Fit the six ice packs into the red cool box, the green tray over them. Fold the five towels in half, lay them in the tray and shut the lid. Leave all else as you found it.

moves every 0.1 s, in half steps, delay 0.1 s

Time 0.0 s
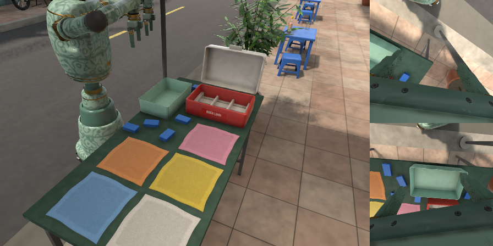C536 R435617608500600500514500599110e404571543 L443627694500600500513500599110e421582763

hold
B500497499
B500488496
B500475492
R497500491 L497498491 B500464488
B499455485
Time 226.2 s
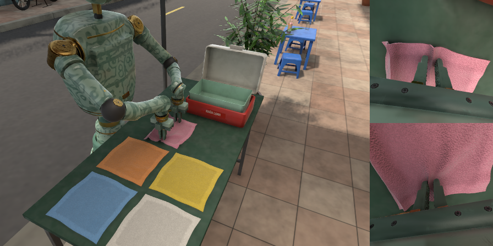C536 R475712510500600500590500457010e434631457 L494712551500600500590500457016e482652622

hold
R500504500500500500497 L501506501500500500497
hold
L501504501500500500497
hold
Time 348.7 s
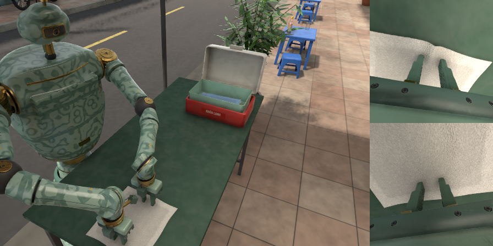C536 R446712370500600500590500457028e379630371 L467712411500600500590500457029e461644482

R500504500500500500497 L501504501500500500497
hold
R500504500500500500497 L500504500500500500497
hold
R500504500500500500497 L500504500500500500497
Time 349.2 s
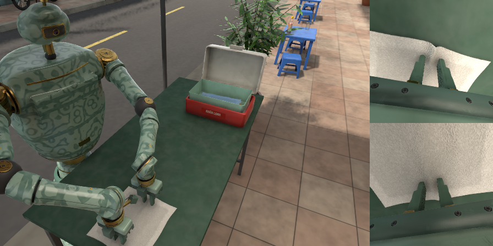C536 R445712370500600500590500457024e379630371 L467712411500600500590500457025e461644482

hold
R500504500500500500497 L501504501500500500497
hold
R500504500500500500497 L501504501500500500497
hold
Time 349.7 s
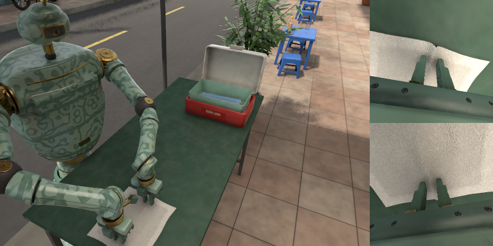C536 R445712370500600500590500457019e379630371 L467712411500600500590500457019e461644482

R499504499500500500497 L500504500500500500497
hold
R499504499500500500497 L501504501500500500497
hold
R500504500499500499497 L501504501501500499497
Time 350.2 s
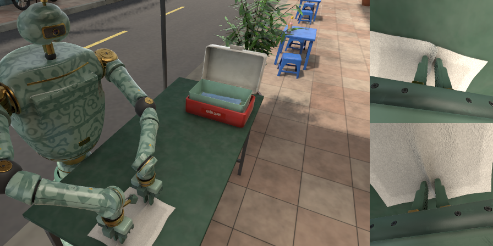C536 R445712370499600500590500457015e379630371 L467712411500600499590500457015e461644482

hold
R500504497500500500497 L499504501500500500497
hold
R499504499500502500497 L501504501500500500497
R499504499
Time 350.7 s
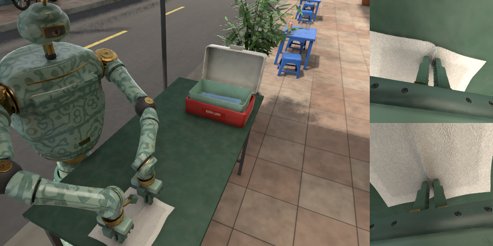C536 R446712370500600500590500457007e379630371 L467712411500600499590500457006e461644482

R499504499500500500497 L501504501500500500497
hold
hold
hold
R499492499 L501492501503500500497
R499476499 L501476501
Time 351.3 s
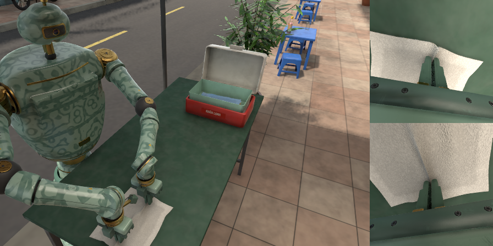C536 R445712370500600500590500457004e379630371 L467712411500600499590500457004e461644482

R499456499500502500500 L500458500500502500500
R499442501 L500444503
R497432500500502500500 L500432503500502500500e521462505
R499424499500504500500 L499424501
R497420500 L499420501501504499500
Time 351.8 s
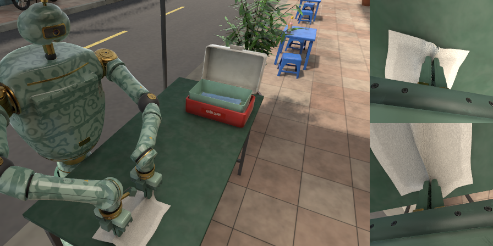C536 R446700370500600500590500456004e377623368 L467700410500600499590500456003e465638483

R497418500499502501500 L499420501
R500418500 L496420501501500501500
R503420497500496503500 L493420501501496501500
R509424495500486500500 L487424504500486500500
R513430490500478500500 L480430505500478500500
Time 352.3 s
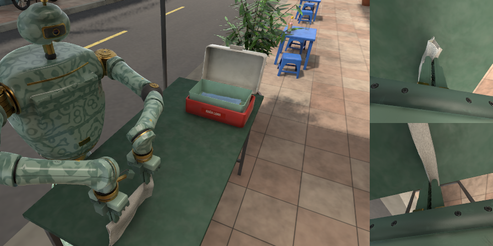C536 R446679370500600500589500455004e375611367 L466679410500600500590500456003e469626483

R516438491500474500500 L474440505500474500500
R516446491499472501500 L473448504501472501500
R517454492500470500500 L473454501501470501500
R519458491499470499500 L473456501500470500500
R517460492499472499500 L472460499500472500500
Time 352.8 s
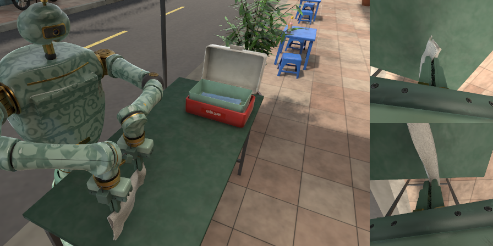C536 R450663367500600500597500478004e379602370 L460663411500600500598500478003e470615483

R519460493497470500500 L472462499500472500500
R518460496499470501500 L473462498500470500500
R520462498500470500500 L473462498500470500500
R518464499500472500500 L472462496501472501500
R517466498499472499500 L472464494501472501500
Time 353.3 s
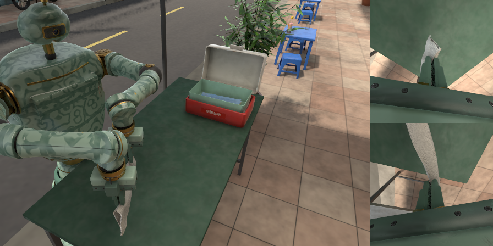C536 R456653366500600500600500505004e384596374 L453653411500600500600500505003e468605481

R516466499499472499500 L475468494500474500500
R516470502500474500500 L478470494500476500500
R513474502500480500500 L480474494499478501500
R510478502499482499500 L483478494499482501500
R508482503499484499500 L485482495500486500500
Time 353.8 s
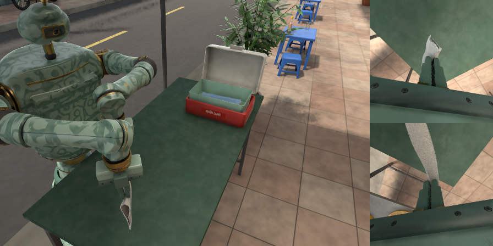C536 R460645365500600500596500528004e389593380 L447645409500600500596500528003e464597479

R507486502499488501500 L489486497500488500500
R503492500499494501500 L494492500500492500500
R501496501 L499496501
hold
hold
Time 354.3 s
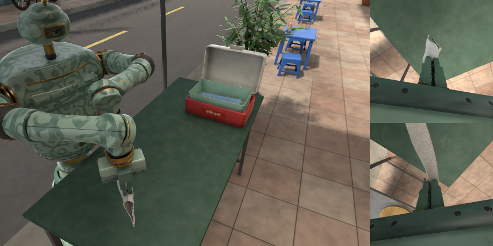C536 R461642366500600500593500536004e391591382 L445642408500600500593500537003e462594478

hold
hold
hold
hold
hold
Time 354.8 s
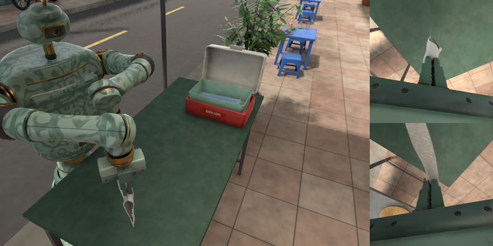C536 R461642366500600500593500536004e391591382 L445642408500600500593500536003e462594478

B500506505
B499516516
B498529528
B497540539
B496549547
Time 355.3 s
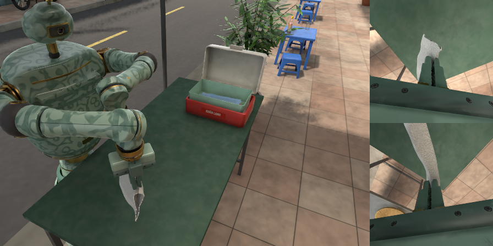C536 R470642375500600500592500540004e400592389 L452642416500600501591500540003e466594488

B495555553
B495558556
B495559557
B495556555
B496551550
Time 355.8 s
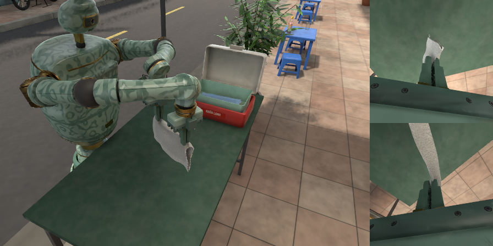C536 R506642425500600500582500557004e433591425 L480642462500600500582500557003e479594534

B497543542
B498533532
B498521521
B500510509
B502505506
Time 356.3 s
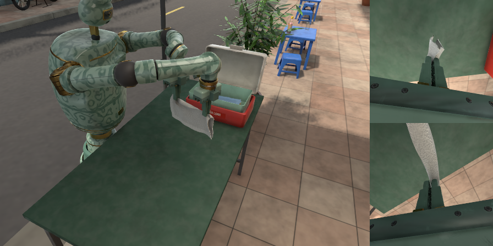C536 R525642465500600499573501568004e453591454 L494642498500600499573501568003e483594569

B505509511
B509518520
B512526527
B515533534
B517537540
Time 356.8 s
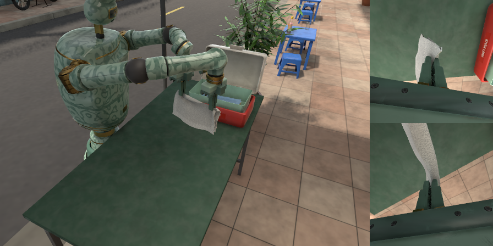C536 R534642479500600500569500572004e463591465 L501642510500600500569500572003e487594581

B518541544
B519543546
B519544547
B519543547
B518541544
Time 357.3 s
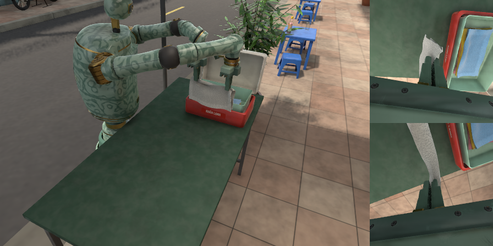C536 R557642524500600499557500582004e490591498 L520642550500600500556500583003e494594617

B517538540
B515533535
B512527529
B509520522
B506512513
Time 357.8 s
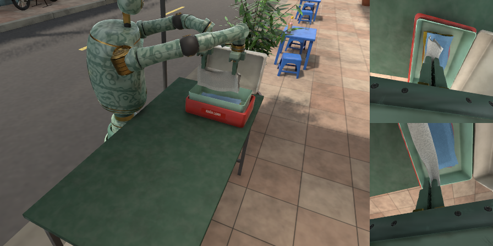C536 R571642566500600499544501590004e508591531 L530642586500600500544501590003e495594649

hold
hold
hold
hold
hold
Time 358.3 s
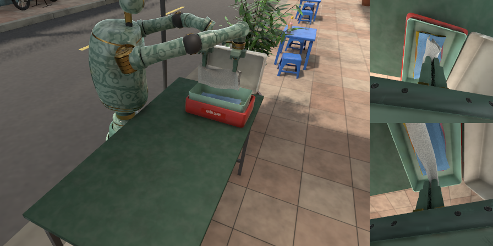C536 R572642572500600500542500591004e510591536 L531642592500600500542500591003e495594654

hold
hold
hold
hold
hold
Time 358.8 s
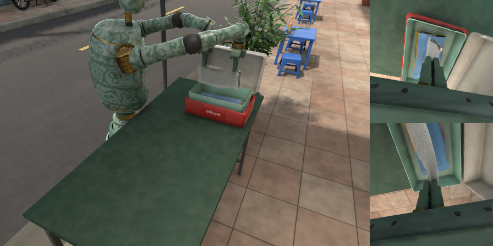C536 R572642573500600500542500591004e510591536 L532642592500600500542500591003e495594654

hold
hold
hold
hold
hold
